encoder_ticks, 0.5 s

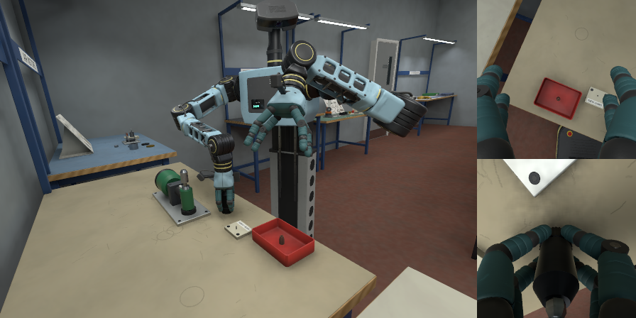R joints 69 14 -97 88 70 -78 -138, 416 11 21, 0 1 -100, -82 -58 0, 9, tips 19 -13 130, 19 13 130, -19 13 130, -19 -14 130. L joints 45 57 -29 126 -127 100 -41, 505 267 280, 55 4 -83, 7 -100 0, 112, tips 19 66 131, 19 -66 131, -19 -66 131, -19 66 131. Torso joints 725. Base. Camera 948 521 399, -74 -62 -27, -63 78 -6
2839,2206,946,3053,2844,1164,483,9,19,-13,130,19,13,130,-19,13,130,-19,-14,130,2563,2691,1717,3483,605,3181,1579,112,19,66,131,19,-66,131,-19,-66,131,-19,66,131,725,0,0,2048

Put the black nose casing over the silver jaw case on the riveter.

2913,2228,993,3125,2912,1090,508,0,18,-5,127,19,0,125,-19,1,124,-19,-1,124,2562,2692,1717,3484,605,3181,1579,112,19,66,131,19,-66,131,-19,-66,131,-19,66,131,725,0,0,2048
